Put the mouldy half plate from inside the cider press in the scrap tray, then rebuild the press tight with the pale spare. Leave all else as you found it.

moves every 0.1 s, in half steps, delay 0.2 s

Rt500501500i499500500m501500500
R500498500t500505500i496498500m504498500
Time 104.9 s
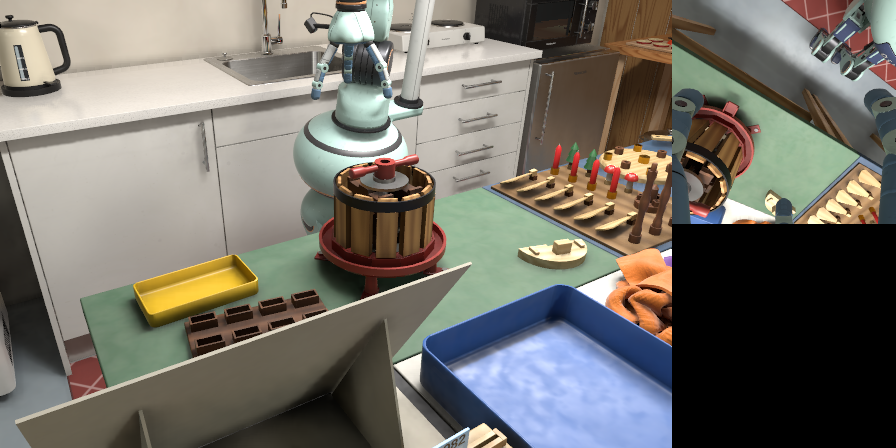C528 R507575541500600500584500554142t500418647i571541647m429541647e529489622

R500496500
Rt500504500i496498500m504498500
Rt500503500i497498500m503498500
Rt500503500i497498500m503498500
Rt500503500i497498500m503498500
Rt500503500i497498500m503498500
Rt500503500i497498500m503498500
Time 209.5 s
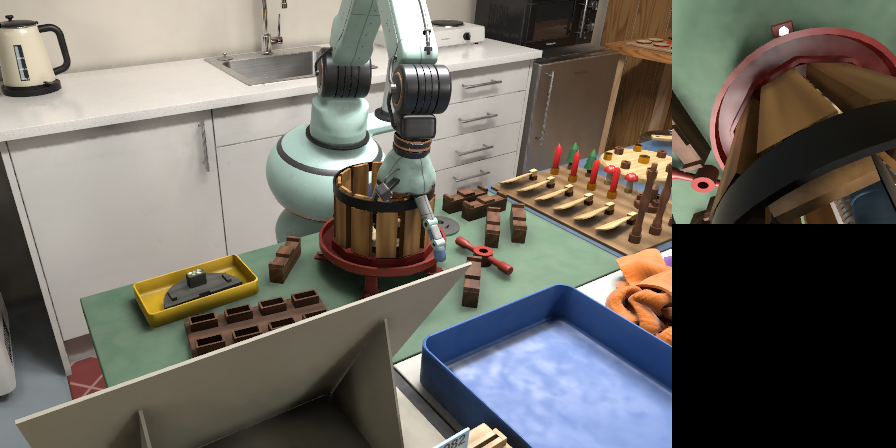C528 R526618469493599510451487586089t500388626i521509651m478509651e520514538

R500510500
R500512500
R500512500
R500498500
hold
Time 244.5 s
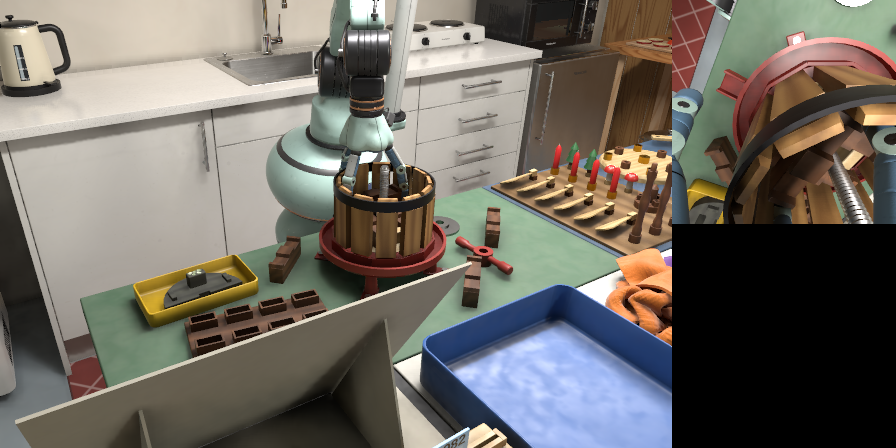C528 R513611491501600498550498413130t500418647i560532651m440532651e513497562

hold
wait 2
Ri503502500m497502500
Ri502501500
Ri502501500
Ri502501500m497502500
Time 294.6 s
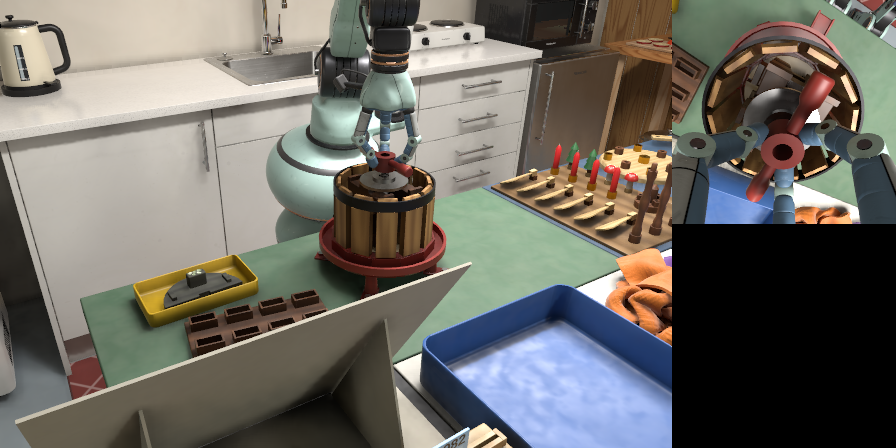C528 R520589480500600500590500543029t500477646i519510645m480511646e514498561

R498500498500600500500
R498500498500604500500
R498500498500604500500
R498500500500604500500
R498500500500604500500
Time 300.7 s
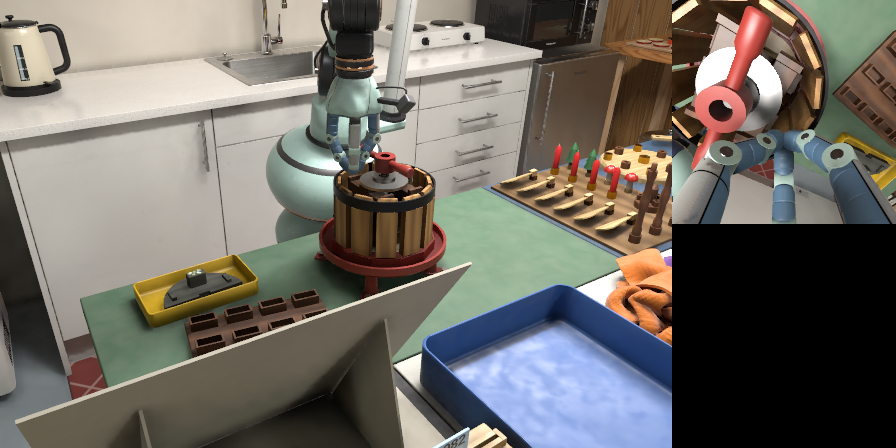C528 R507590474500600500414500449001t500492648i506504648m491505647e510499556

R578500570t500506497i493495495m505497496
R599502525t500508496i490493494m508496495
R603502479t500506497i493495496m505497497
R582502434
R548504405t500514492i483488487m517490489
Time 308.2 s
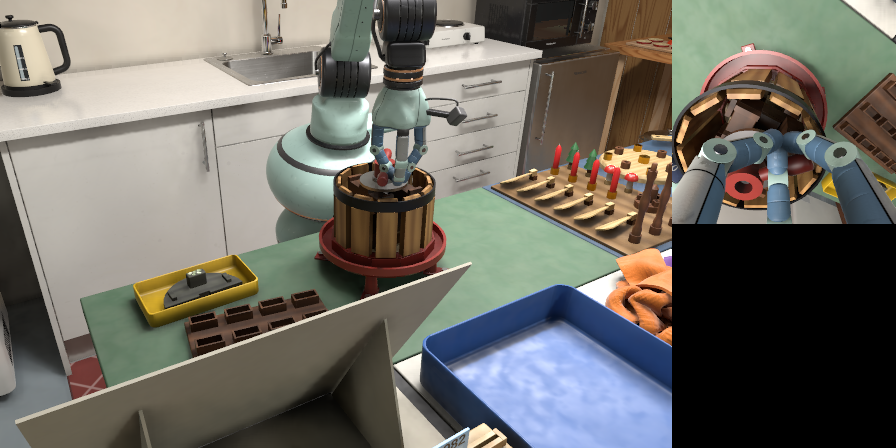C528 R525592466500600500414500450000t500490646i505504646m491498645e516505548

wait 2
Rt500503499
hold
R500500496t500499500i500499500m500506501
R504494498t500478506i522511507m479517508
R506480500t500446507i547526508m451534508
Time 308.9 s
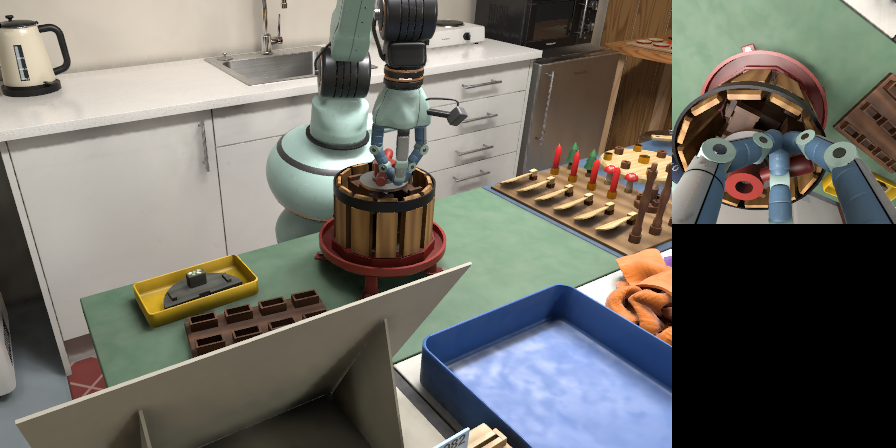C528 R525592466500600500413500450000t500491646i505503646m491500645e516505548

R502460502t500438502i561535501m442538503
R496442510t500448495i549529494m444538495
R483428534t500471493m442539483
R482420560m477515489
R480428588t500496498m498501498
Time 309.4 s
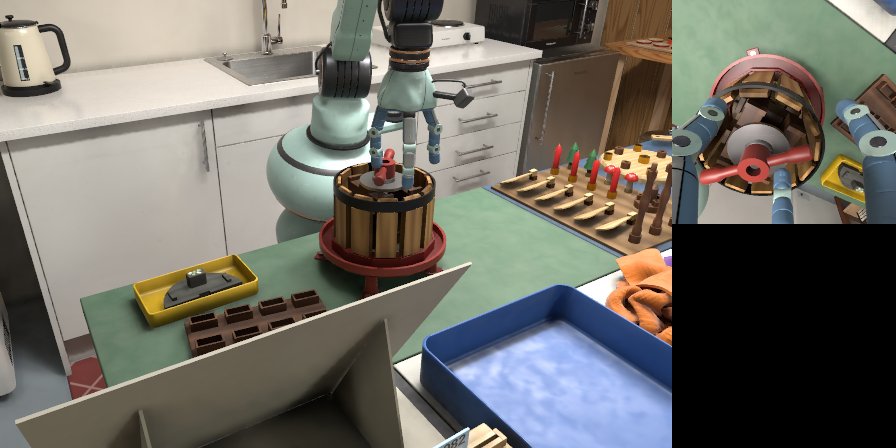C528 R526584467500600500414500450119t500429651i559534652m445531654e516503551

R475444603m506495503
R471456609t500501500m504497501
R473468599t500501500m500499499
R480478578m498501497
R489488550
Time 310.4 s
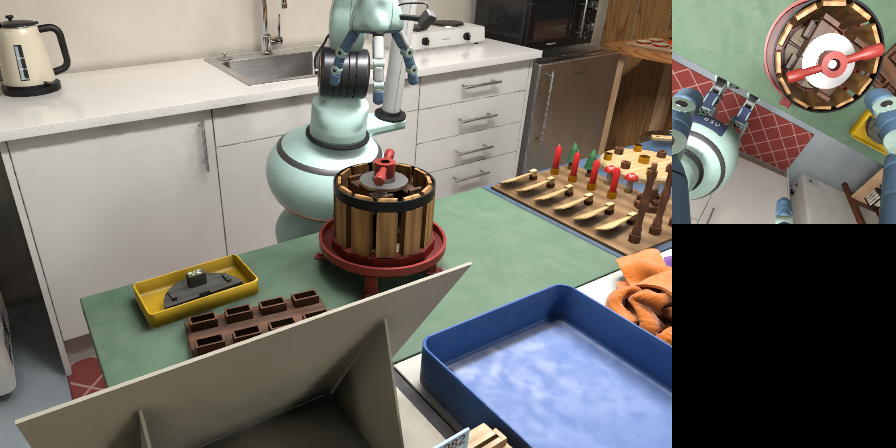C528 R517563502500600500414500449142t500418647i571541647m430541647e512490587

hold
hold
hold
hold
hold
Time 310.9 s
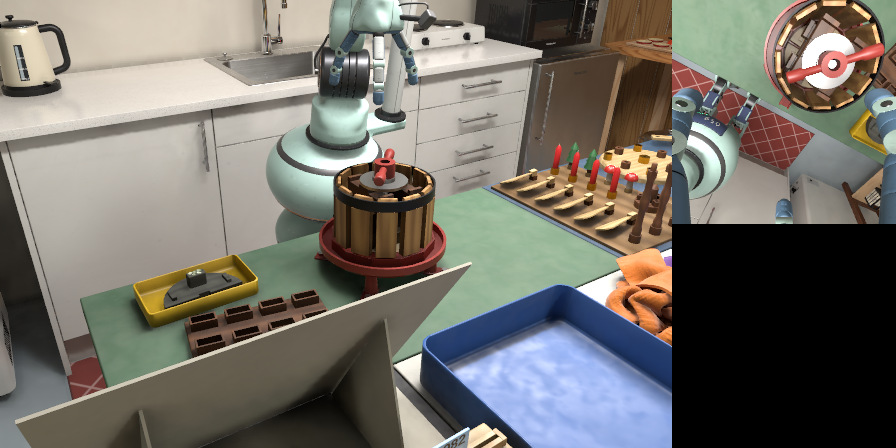C528 R517563501500600500414500449142t500418647i571541647m429541646e512490587

hold
hold
hold
hold
hold
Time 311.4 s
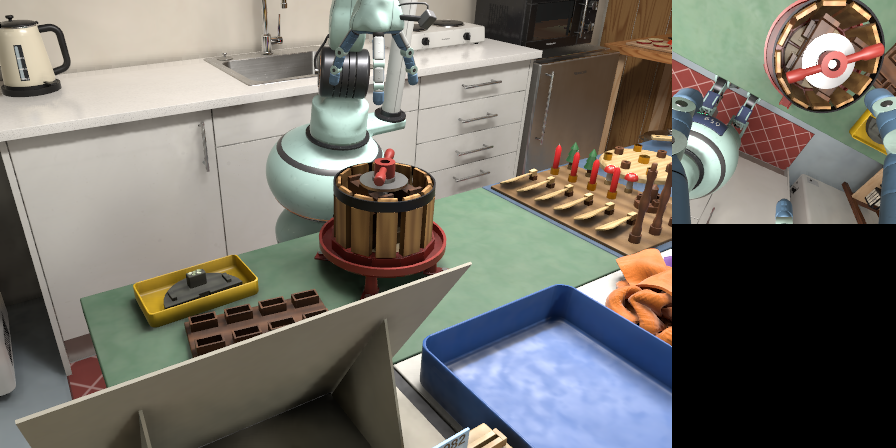C528 R517563501500600500414500449142t500418647i571541647m429541646e512490587

done
